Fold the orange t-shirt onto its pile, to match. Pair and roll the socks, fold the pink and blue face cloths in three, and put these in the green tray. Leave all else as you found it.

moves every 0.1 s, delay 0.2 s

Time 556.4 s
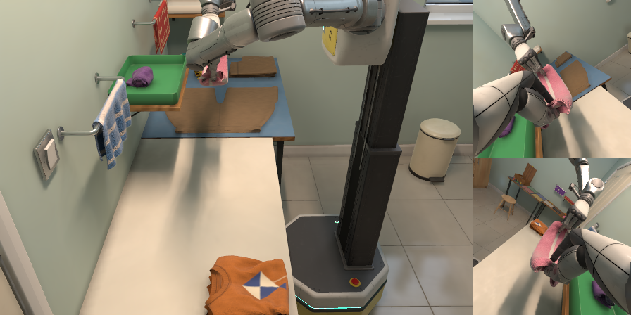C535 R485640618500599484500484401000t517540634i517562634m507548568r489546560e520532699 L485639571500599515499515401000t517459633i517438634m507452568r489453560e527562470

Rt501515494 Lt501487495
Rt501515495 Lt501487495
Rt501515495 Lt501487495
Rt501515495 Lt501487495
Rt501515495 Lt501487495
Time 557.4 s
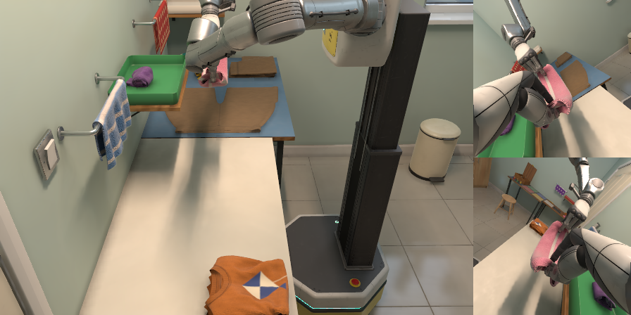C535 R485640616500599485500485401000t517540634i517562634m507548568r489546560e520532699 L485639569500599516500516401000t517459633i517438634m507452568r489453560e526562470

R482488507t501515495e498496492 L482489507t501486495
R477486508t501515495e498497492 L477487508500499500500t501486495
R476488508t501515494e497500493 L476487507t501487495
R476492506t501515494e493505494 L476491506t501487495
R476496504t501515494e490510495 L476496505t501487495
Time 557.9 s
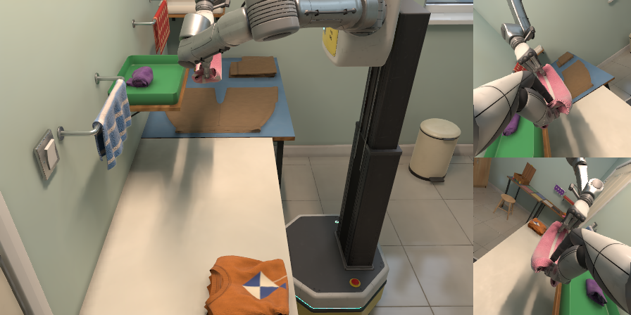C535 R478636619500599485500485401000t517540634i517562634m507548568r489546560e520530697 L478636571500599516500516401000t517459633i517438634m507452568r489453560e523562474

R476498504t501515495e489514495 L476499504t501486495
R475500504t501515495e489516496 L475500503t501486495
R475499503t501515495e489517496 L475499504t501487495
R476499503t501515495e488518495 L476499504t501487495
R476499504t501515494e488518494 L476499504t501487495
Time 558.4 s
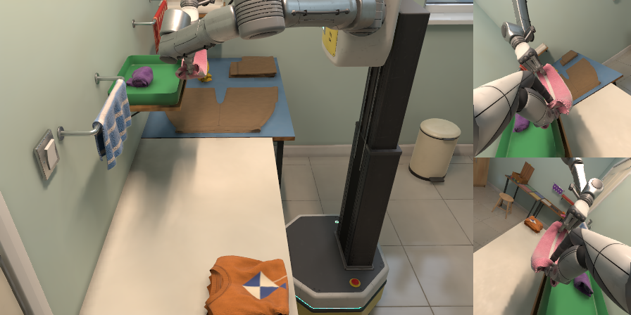C535 R464634621500599485500485401000t517540634i517562634m507548568r489546560e516535695 L465634574501599516500516401000t517459633i517438634m507452568r489453560e517563480

R476499504500500501500t501515494e488519495 L476498503t501486495
R476499504t501515494e488521495 L476499503t501486495
R476500503t501515495e488523494 L477500503t501487495
R479505502t501515495e487525493 L479505502t501487495
R483511501t501515495e487528494 L482511501t501487495
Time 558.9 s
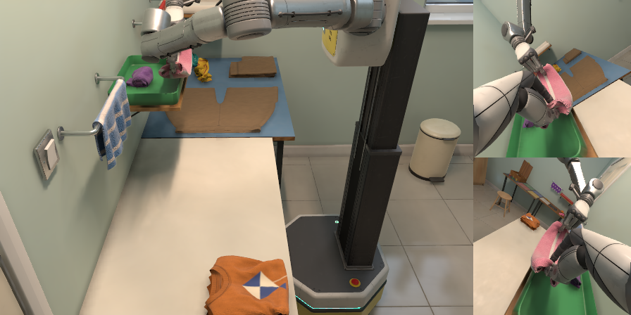C535 R451634623500599485500485401000t517540633i517561634m507548568r489546560e512543694 L451634576501599516500516401000t517459633i517438634m507452568r489453560e511567488

R485514500t501515495e488529494 L485514500t501486495
R486515500t501515494e487533494 L486515500t501486495
R492519500t501515494e490534498 L492519500t501487495
R498526500t501515494e492533499 L499526500t501487495
R502530500t501515495 L502529500t501487495
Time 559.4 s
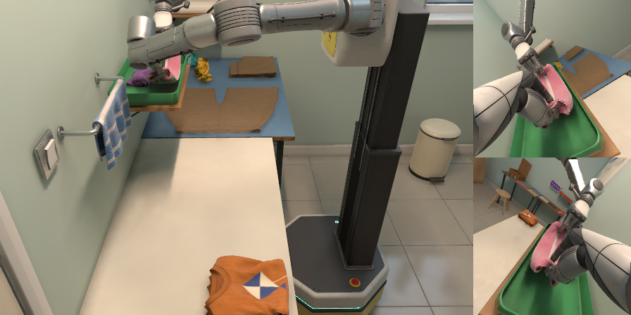C535 R440640624500599485500485401000t517540634i517562634m507548568r489546560e506555692 L440640576500599516500516401000t517459633i517438634m507452568r489453560e506573496

R502528500t501515495 L502528500t501486495
R502517500t501515495 L502517500t501486495
R502505500t501515495 L502506499t501486495
Rt501515495 Lt501486495
Rt501515495 Lt501486495
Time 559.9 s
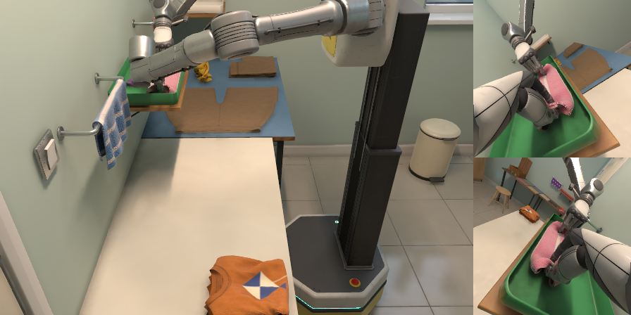C535 R439653624500599485500485401000t517540634i517561634m507548568r489546560e504567693 L440653576500599516500516401000t517459633i517438634m507452568r489453560e505582498

Rt501515494 Lt501487495
Rt501514495 Lt501487496i502513496
R501500501t501510496i502490497m500500502r500499502 L501499499t501488496i502512496
R501499502t500501499i500499500m500499508r500497506 L501499498t501489496i502511496
R501499503t499495500i499504501m500500508r500499508 L501499497t500492497i501507497m500500502r500502502
R502499503t499495501i499505501m499499509r500500507 L502500497t499500500i500501500m500501504r500503507
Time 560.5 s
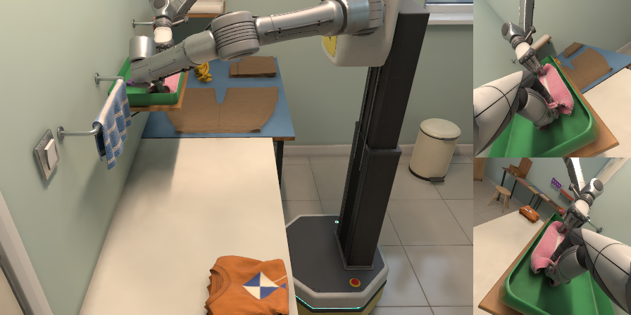C535 R439653624500599485500485401000t517540634i518562634m507548569r489546561e504567693 L440653576500599516500516401000t517459633i517439634m507452568r489453560e505582497

R502499503t499493501i499507501r500500506 L502499497t499507501i499494501m499501510r500501508
R501499503t499496501m500499504 L501499497i499495501m499501506r500502509
R501499503t499495500i499508500m500500502r500499502 L501499497t498509501i499492501r500501505
R502499503t500500499i499505500 Lt499503500i499496501m500500502
R502499503t500497499i499507500 L502499498t499504500i499493500m500501503
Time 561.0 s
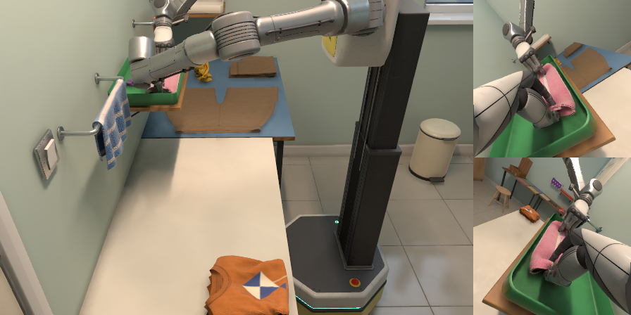C535 R439653626500599485500485401009t515532635i517568635m507547580r489544571e505567694 L440653574500599516500516401006t516465634i517434635m507453576r489456570e505582496

R501499503t500499500 L502499497t500500499i499496500m500500502
R501499503t499495500i500507500 L502499497t500503500i500493500m500500502
R502499502i500505500 L502499498t500501500i500495500m500499502
R502499502t499494500i500507500 L502499498t499505500i500493500
R502498503i500506500 L501498497t499507500i500491500
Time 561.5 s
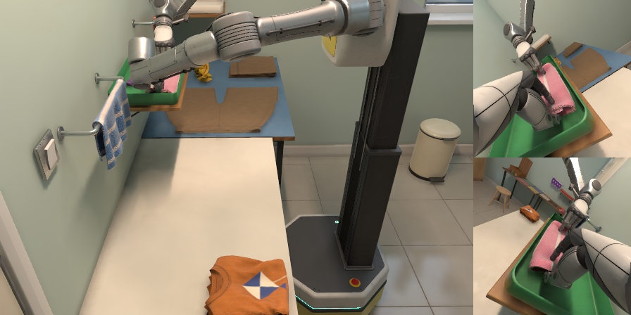C535 R439653627500599485500485401018t515528634i516577635m507547580r489544572e505567695 L440653573500599516501516401014t515470634i516426635m507453579r489457571e506582496

R501492503 L501492498i500492500
R501485501i500498500 L502485499
R502481501t500505500i500495500 L502481499i500502500
R503480501t501512498i501489499m500500497r500500497 L503480498i500505500
R507478501t500499500i500499500m500501500r499500500 L507478499
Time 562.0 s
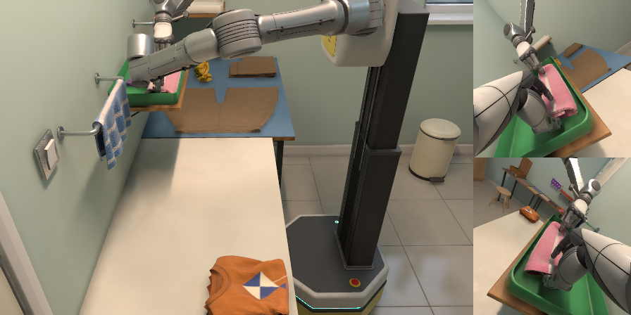C535 R439649628500599485500485401025t514523634i516582635m507547580r489544572e506565695 L440649572500599516500516401026t514477634i516416635m507453580r489457571e506580495

R511477500i500501500m500500501r500500501 L511477500
R513476500 L513475500
R514477501500501500500 L515477500500499500500
R520484501499506500500t500498500 L519484500501494500500
R525493502498512500500 L525494500501488500500t500501500
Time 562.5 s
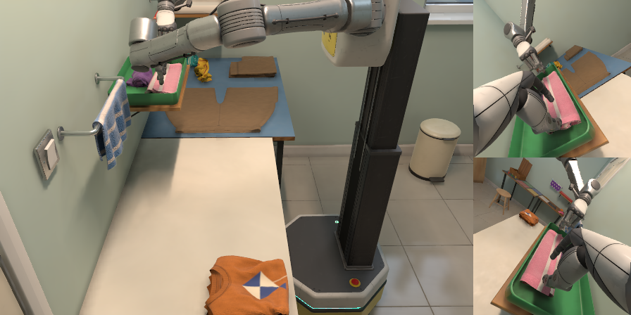C535 R443638628499599485500485401023t514524634i517579635m507547580r489543572e509557699 L444638572500599516501516401024t514477634i516421635m507453580r489457571e509572491

R528497503498515500500 L528497499502484500500
R529498502498516500500t500499500i500501500 L529497499502484501500i500499500
R529498502498516500500 L529498499502484501500
R528498502497516500500t500499500 L528498499502484500500
R528498502497516500500 L527498499502484500500
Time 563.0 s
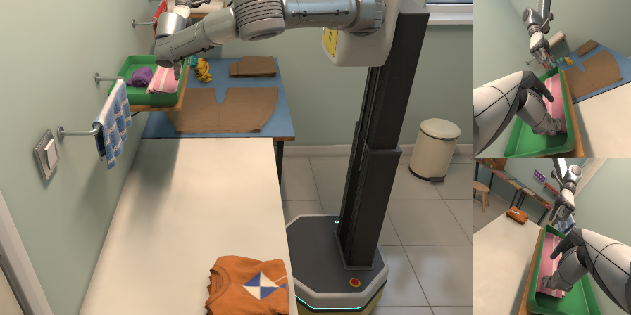C535 R456635629495598483477482404025t514522634i517580635m507547580r489544572e519550711 L456635571495598517524518405026t514478634i516420635m507453580r489457571e518564479

R526498502498515500500 L526498499501486500500
R517498501499509500500 L517498500501491500500
L507499500
L501500499
hold
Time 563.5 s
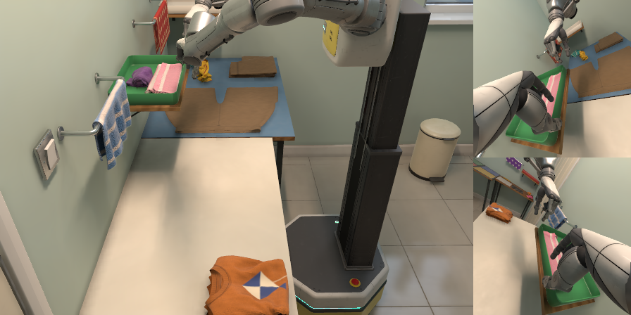C535 R467634630491598481456479413026t514522634i517580635m507547580r489544572e529548721 L468634571490598518545521413026t514478634i517420635m507453580r489457571e525553474

hold
hold
R504498501
R504498501
hold
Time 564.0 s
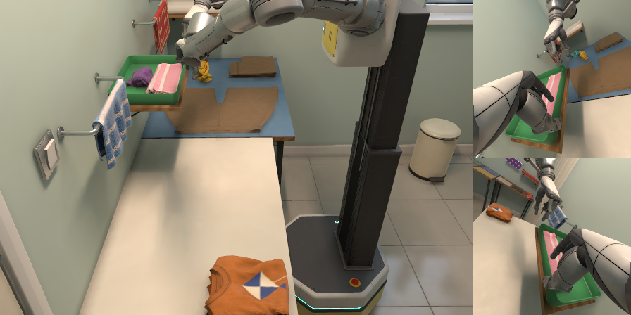C535 R467634630491598481456479413026t514522634i517580635m507547580r489544572e529548721 L467634571491598518545521413026t514478634i517420635m507453580r489457571e526553474

hold
hold
R500497496498505504500t500499500i500501500 L500498497502495504500t500501500i500499500
R500495492496511508500t500498500i500502500 L500495493504490508500t500502500i500498500
R501494492495513510500 L501493491506487510500
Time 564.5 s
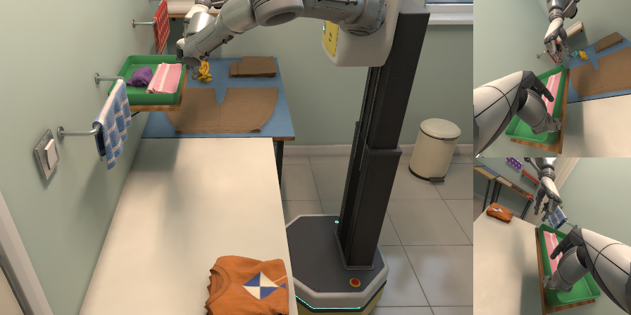C535 R467634630490598481456479413026t514522634i517580635m507547580r489544572e529548721 L467634571490598519545521413026t514478634i517420635m507453580r489457571e526553474

R501494492495514510500t500498500i500502500 L501494491506487510500t500502500
R499495492495514510500t500498500 L499495492506487509500t500502500i500499500
R498496491495513510500i500502500 L498495493505487509500
R498496491494513510500t500498500 L498496492505487510500t500502500i500498500
R498495491494513510500t500498500 L498495492505488510500
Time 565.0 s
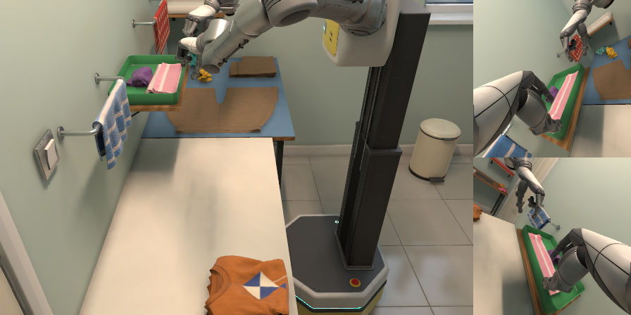C535 R465631625469592478441463428030t513519634i517583635m507547580r489544572e532561728 L465631566469592524559538429030t513481634i517418635m507453580r489457571e531552470

R499495491495513511500i500501500 L499495492506488509500t500502500i500498500
R500495490495513511500t500498500i500502500 L500495492506487509500
R500495489495514510500 L500495492505487510500t500502500i500498500e494510502
R498495490495514510500t500498500 L499495493505487510500e492510503
R498496490495513510500i500502500 L498496494506487510500t500502500i500498500e490513504
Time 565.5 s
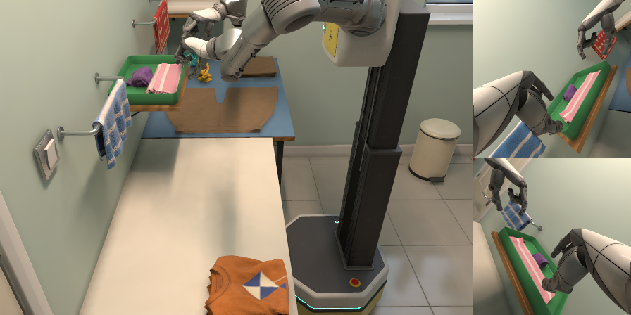C535 R463628620448583480434446448033t513517634i517585635m507547580r489544572e528574727 L463628562449583523565555448033t513483634i517415635m507453580r489457571e532555468

R498497490495513510500t500498500 L498496494506487510500
R498496490495513510500i500502500 L498495493505487510500t500502500i500498500
R498496490495514510500t500498500 L498495493505487510500
R499496490495514511500t500498500i500502500 L499496494505487510500t500502500i500498500
R499496490495514511500 L499496494505487510500t500502500e484517511
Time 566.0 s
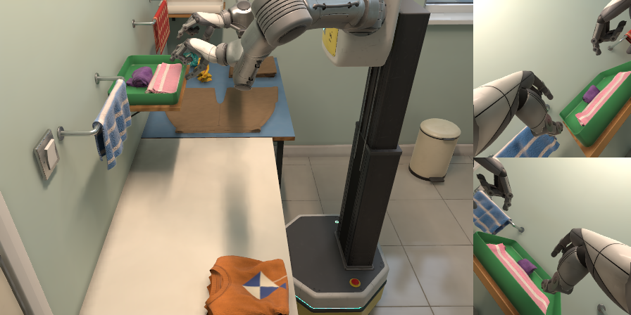C535 R460625616430570487435430470037t513514634i517587635m507547580r489544572e519587717 L460626558431570517564571470036t513485634i516413635m507453580r489457571e528561469

R498496490496513510500t500498500i500502500 L498496494506487509500t500502500i500498500
R497496490496513510500t500498500i500502500 L498495494506487510500t500502500i500498500
R497496490495514510500e486522464 L498495494505487510500t500502500i500498500
R498496490495513509500 L498496495504488509500
R500496494497508506500t500499500 L499497497503492506500
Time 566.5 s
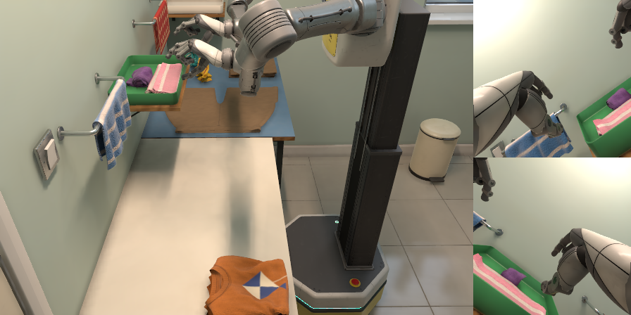C535 R458623611417556500444417491041t512512634i517590635m507547580r489544572e510602702 L459623554417556506555583492040t512488634i516410635m507453580r489457571e522571473

R501498498
hold
hold
hold
hold
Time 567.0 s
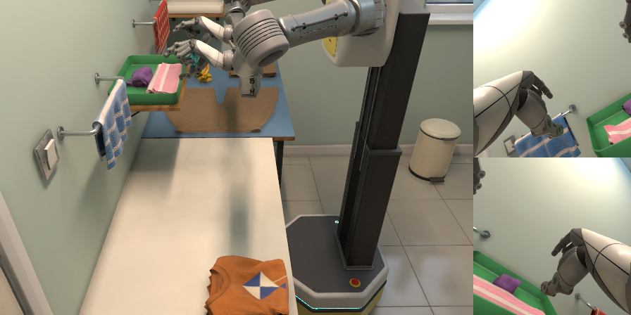C535 R457622609414550507450414500042t512511634i517591635m507547580r489544572e507607692 L458622552413550500550587501042t512489634i516409635m507453580r489457571e518577476

R500500501 L500500501
R500500501
hold
R501499501
hold
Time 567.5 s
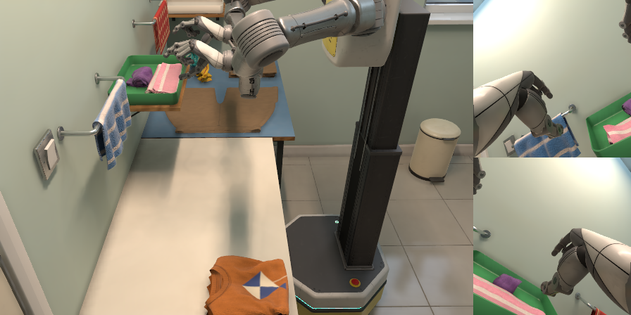C535 R457622609414550506450414500042t512511634i517591635m507547580r489544572e507607692 L457622552413550500550587501042t512489634i516409635m507453580r489457571e518577477

hold
B500502500
B500510500
B499521500
B498532500
B498541500
B498550501
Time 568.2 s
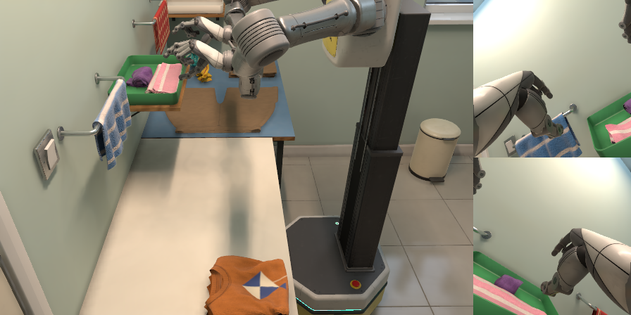C535 R457622607414550506450414500042t512511634i517591635m507547580r489544572e507607688 L457622550413550499550587500042t512489634i516409635m507453580r489457571e518577473

B498557501
B497561501
B497563500
B497563500
B498562501
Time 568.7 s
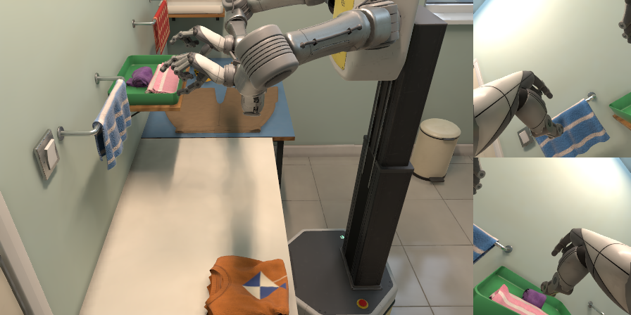C535 R458622578414550506450414500042t512511634i517591635m507547580r489544572e508607661 L459622521413550499550587501042t512489634i516409635m507453580r489457571e520577446

B498558501
B498552501
B498545500
B498536500
B498526500
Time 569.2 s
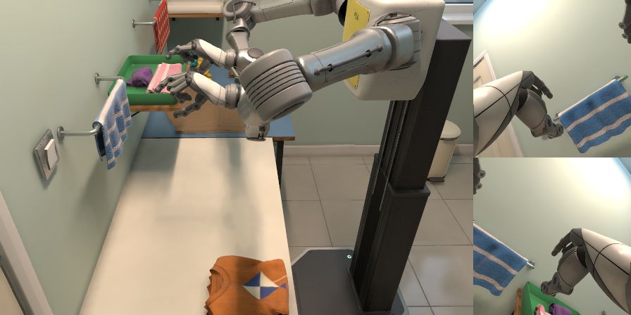C535 R459622545414550506450414499042t512511634i517591635m507547580r489544572e509607630 L460622489413550499550587501042t512489634i516409635m507453580r489457571e521577414

B499514501
hold
hold
hold
hold
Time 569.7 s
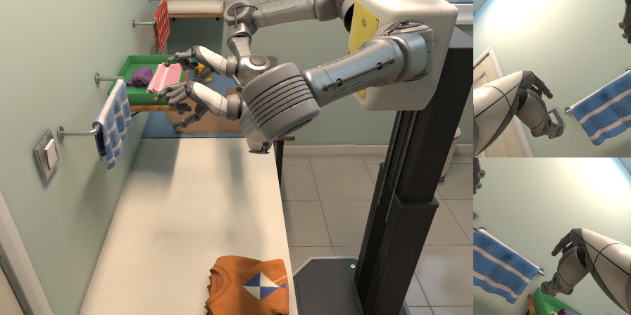C535 R460622534414550506450414499042t512511634i517591635m507547580r489544572e510607618 L461622477413550499550587501042t512489634i516409635m507453580r489457571e522577403

hold
R502499498 L502499498
R502502500 L502501500
R501507502e500507501 L501506502e499507501
R501512503e500513500 L501512503e499513501
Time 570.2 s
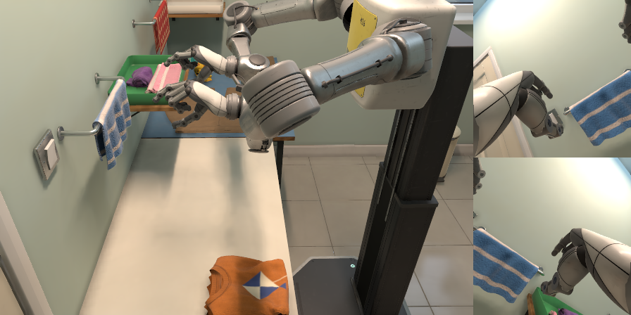C535 R460622534414550506450414499042t512511634i517591635m507547580r489544572e510607618 L461622477413550499550587501042t512489634i516409635m507453580r489457571e522577402

R501517502e500518500 L501517502e499519501
R501521501e501521500 L501521501e499522501
R501524500e501523500 L501524500e499524501
R501523500e501523500 L501522500e499523501
R502519500e500520500 L502519501e499520501
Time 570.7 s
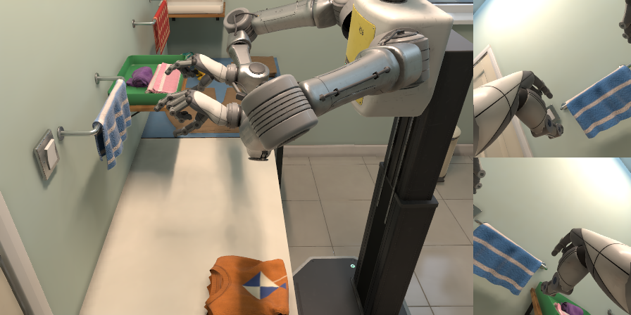C535 R460630535414550506450414499042t512511634i517591635m507547580r489544572e510614618 L461630478413550499550587501042t512489634i516409635m507453580r489457571e522585403

R502518501e500519500 L502518501e499520501
R502518501e500519500 L501518501e500519501
R501518501e500519500 L501517501e500519500
R501519501e500520500 L501519501e499520501
R501519501e500520500 L501519501e500520501
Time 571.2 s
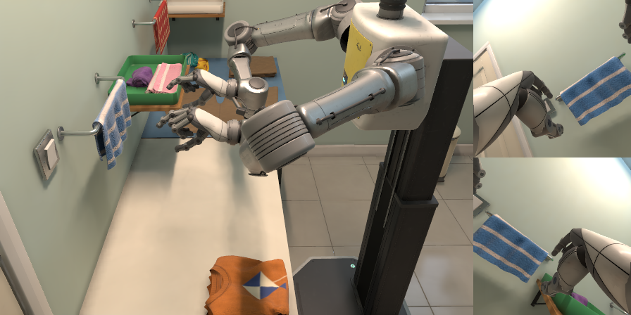C535 R460641535414550506450414499042t512511634i517591635m507547580r489544572e510625618 L461641478413550499550587501042t512489634i516409635m507453580r489457571e522596403

R501520501e500521500 L501520501e500521501
R501520501e500521500 L502520501e500521500
R502521501e500522500 L502521501e500522500
R502521500e500523500 L501521500e500523500
R501520500e500522500 L501521500e500522500
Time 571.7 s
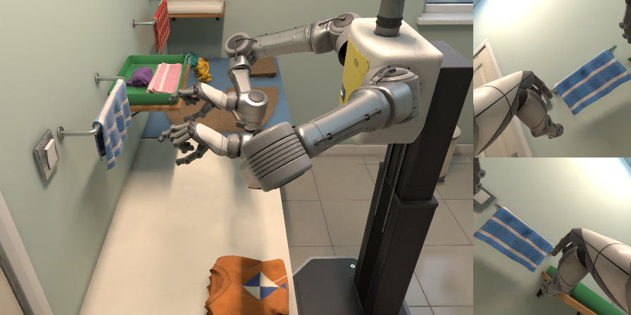C535 R460652535414550506450414499042t512511634i517591635m507547580r489544572e510636618 L461652478413550499550587501042t512489634i516409635m507453580r489457571e522607403

R501520500e500521500 L501520501e499521501
R501520501e500520500 L501519501e499520501
R501520501e500521500 L501519501e499521501
R501520501e500521500 L502520501e500521500
R502518501e500520500 L502518501e500520500
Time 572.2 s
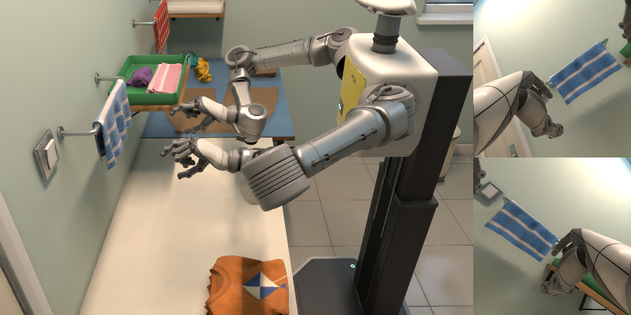C535 R460664534414550506450414499042t512511634i517591635m507547580r489544572e510648618 L461663478413550499550587501042t512489634i516409635m507453580r489457571e522618403

R502513501e499516500 L501514500e500516500
R501507501e499510500 L501508501e500510500
hold
hold
R502500500
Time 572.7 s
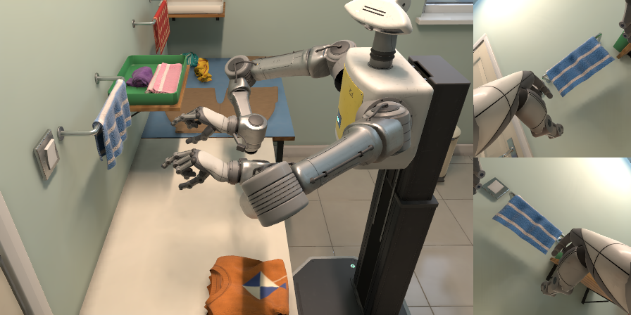C535 R460672535414550506450414499042t512511634i517591635m507547580r489544572e510657618 L461672478413550499550587501042t512489634i516409635m507453580r489457571e522627403

L501500500
hold
R499499501500500502500t500499500i500502500 L499499501500500502500t500501500i500499500
R495497501500500507500 L495497501500500507500
R490495501500500512500t500498500i500502500 L490495501500500512500t500502500i500498500
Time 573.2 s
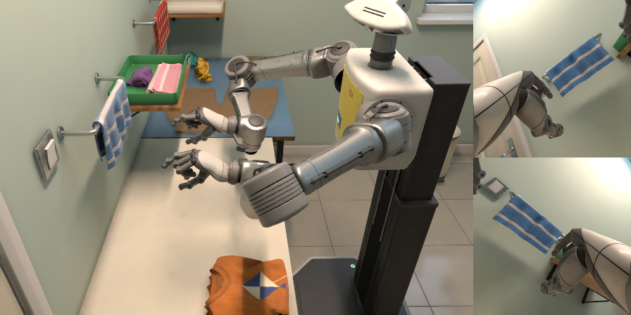C535 R460672534414550506450414499042t512511634i517591635m507547580r489544572e510657618 L461672478413550499550587501042t512489634i516409635m507453580r489457571e522627403

R488495501500500514500e502509499 L488495502500500514500e495516506
R487495502499500515500t500498500i500502500e504513499 L487495501499500514500t500503500i500497500e497520504
R488495502499500515500e503512498 L487494501499500515500i500498500e497519505
R488494501500500515500t500498500i500502500e502510497 L488494501500500515500t500503500i500498500e496518506
R487495501500500514500 L488495501500501515500e495518509
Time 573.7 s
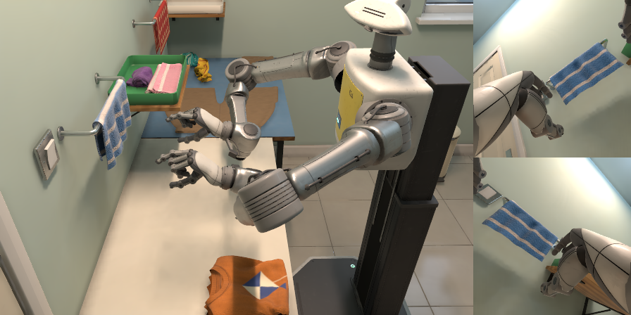C535 R454669535406532506468405500045t512509634i516593635m507547580r489544572e511660617 L455669478405533499533595500045t512491634i516407635m507453580r489457571e520633405

R487495502500500514500t500497500i500502500 L487495501500501514500t500502500i500498500e497519507
R487495502500500514500 L486494501500500514500e498523507
R488495501499500515500e500510492 L487495502499500514500e499524508
R488495500499500515500e502515491 L488496502499500515500e498524509
R488497500500500515500e501512488 L488497502500500515500e498525510
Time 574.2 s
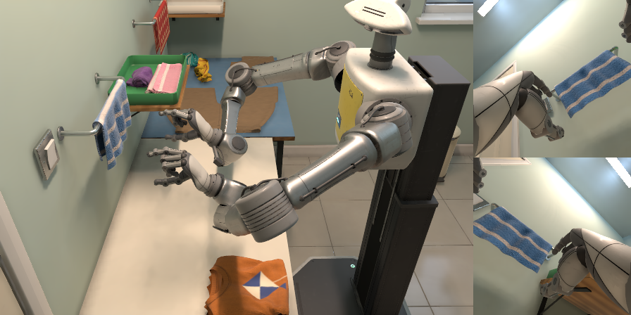C535 R447666535400507506493400499049t511506634i516596635m507547580r489544572e510662615 L447666479400507499507600500049t511494634i516404635m507453580r489457571e519643408

R488497499500500515500e498508485 L488497501500500515500e498526512
R488497499500500515500e499510484 L488497502500500515500e498525514
R488497498500499514500e501513482 L488498502500500515500e497525516
R488498499500500514500 L488497502500500515500e497524518
R488498500499500515500 L488497502499500515500e497522519
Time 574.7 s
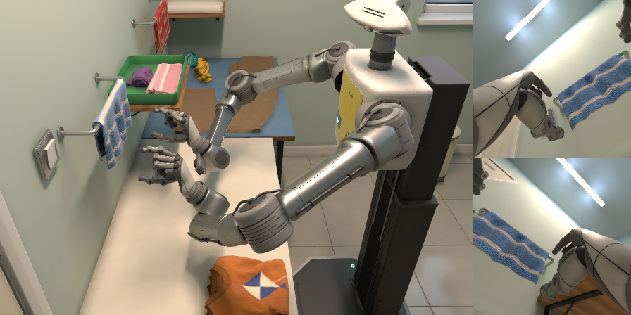C535 R440663535402479507521402500050t511505634i516596635m507547580r489544572e510668608 L440663479402480499480598500050t511494634i516404635m507453580r489457571e518656413

R489497499499500513500e498508476 L490498501499500513500e497520519
R494497499500500507500e500507485 L495498501500500507500
L500498501
L502497501
hold
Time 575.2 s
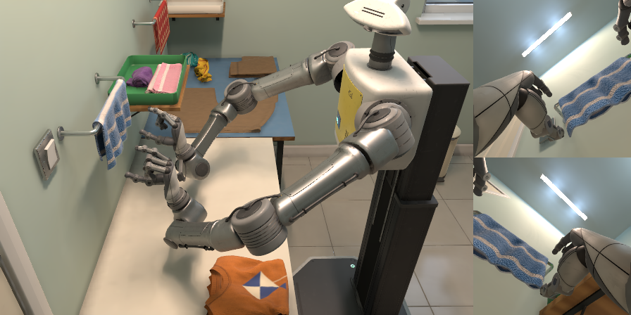C535 R434662534410458507542409500050t511505634i516596635m507547580r489544572e510672599 L434662480409458499458591500050t511494634i516404635m507453580r489457571e517665421

hold
R494499501 L493500501
R488498501500500501500 L486499502
R486498501 L482498503500500501500
R487498501 L482499503
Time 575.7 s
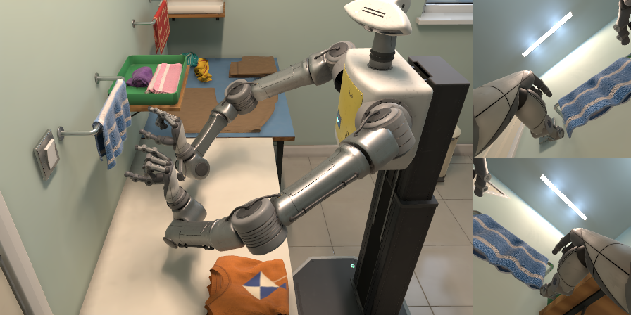C535 R433661534410458507542409500050t511505634i516596635m507547580r489544572e510672599 L433661480409458499458591500050t511494634i516404635m507453580r489457571e517665422

R487498501 L483499503
R486497501 L484499503
R486497501500500501500 L484498502500500500500
R488497501 L485497502
R494492501 L492492502
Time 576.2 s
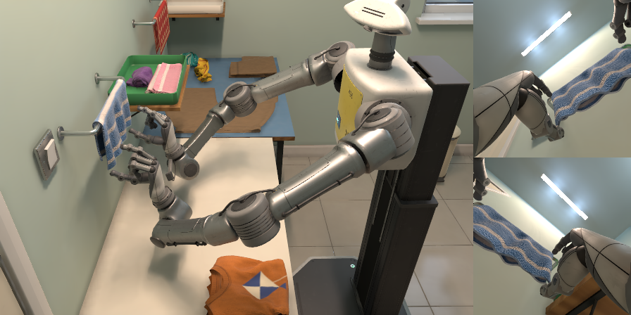C535 R425661534410457507543410500050t511505634i516596635m507547580r489544572e509672593 L423661481410457499457590500050t511494634i516404635m507453580r489457571e513667429

R501486500 L500487502500500500500
R507485501 L507486501
R511489501 L510489501
R511492501 L511491501
R510493501 L511492500
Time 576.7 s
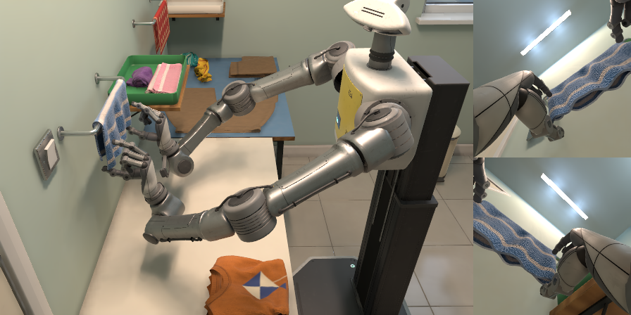C535 R422656534410456507544410500050t511505634i516596635m507547580r489544572e508670593 L420657481410456499456590500050t511494634i516404635m507453580r489457571e512665431

R511493501 L511493500
R512493501 L512494500
R512494501 L512494501
R511495501 L511494501e500495497
R508496501 L507496501
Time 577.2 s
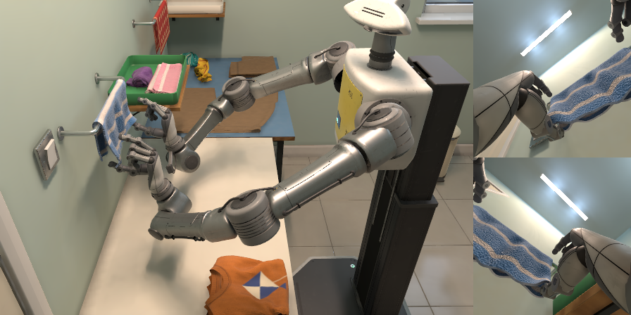C535 R427653534410457507544410500050t511505634i516596635m507547580r489544572e508668598 L425654481410457499457590500050t511494634i516404635m507453580r489457571e514663425

hold
hold
hold
hold
hold
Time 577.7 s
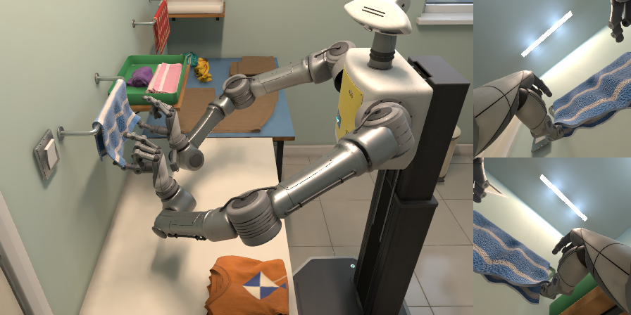C535 R430652535410456507544410500050t511505634i516596635m507547580r489544572e508667600 L428653482410457499457590500050t511494634i516404635m507453580r489457571e514661424

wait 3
R501500500t501502500i500498500 Lt500498500i500502500
R501501500499499500500t500504500i500494500m500500499r500500499 L501500500499501501500t500497500i500504500m500500499
R501502500t500501500i500498500m500500499 L501501500t500499500i500501500m500501500
R500502501t501503500i500496500m500501500 L501502500t501497500i500503500
R500501501t501504500i500497500m500500501 L500502500t501496500i500505500
R500501501i500495500 L500501500
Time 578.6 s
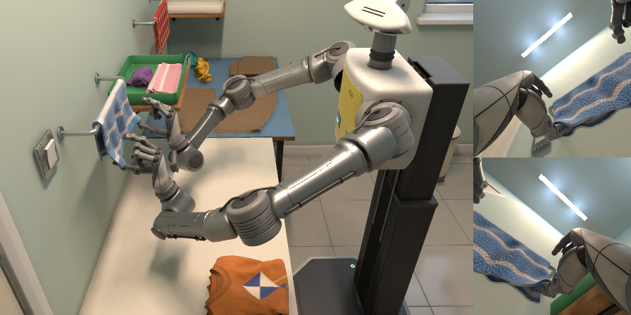C535 R430652534410456506544410501045t512508634i516592635m507547580r489544571e508668599 L428653481410456500456590499046t512492634i516407635m507453580r489457571e514661424

R500502501t501504500i500496500 L500501500t501497500i500505500m500499500
R500502501t501503500i500495500 L500502500t501497500i500505500
R500501501t501503500
R500501501t501503500i500496500 L500501500t501496500i500505500
R501501501i500496500 L500501500i500504500
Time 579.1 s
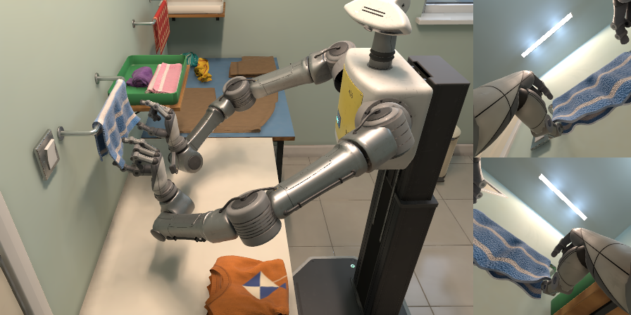C535 R429654535410456506544410501038t512513634i516586635m507547581r489544571e508669599 L427655481410456500456590500038t512488634i516413635m507453580r489457571e514662425

R501502501t501503500i500495500 L500502500t501496500i500505500
R500502502 L500502500t501494500
R500501502t501504500i500496500 Lt501497500i500504500
R500501501t501506500i500496500 L500501501t501497500i500504500
R500501501t501509500i499496500 L500501501t501497500i500505500
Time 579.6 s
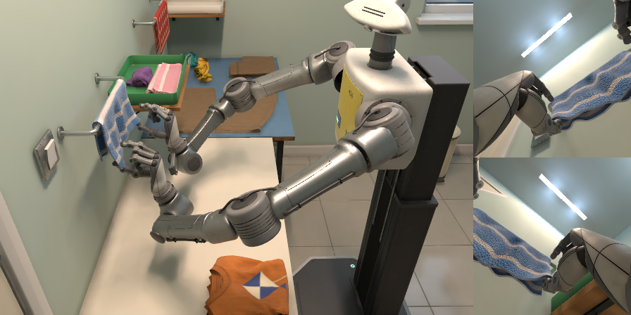C535 R429655535410456506544410501030t513517634i517580635m507547581r489544571e509670598 L426656481410456500456590499030t513482634i517420635m507453580r489457571e514663426

R500502501t501505500i500498500 L500502500t501496500
R500502501i500495499m500500499 Lt501495500i500505500
R500502501t500499500i500499500 L501501500
R500501501t500502500i499496500 L500501500t501495500i500505500
R500501501t501503501i500497501 L500502500
